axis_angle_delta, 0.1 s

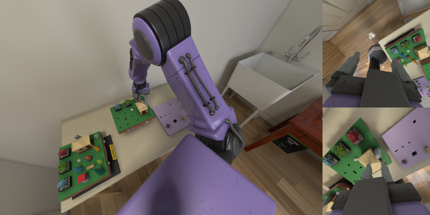R 505 -297 194, 1 0 -100, -68 -73 0, 28. L 400 390 341, 0 0 -100, 50 -87 0, 94. Base. Head -45 53. Camera 102 -53 718, 42 -43 -80, -71 -70 0

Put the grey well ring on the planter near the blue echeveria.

right position: -4.6 -4.8 -0.5; rotation: 0.00 0.08 1.00 5.5
left position: 0.0 0.0 0.0
base: 0.0 0.0 0.0
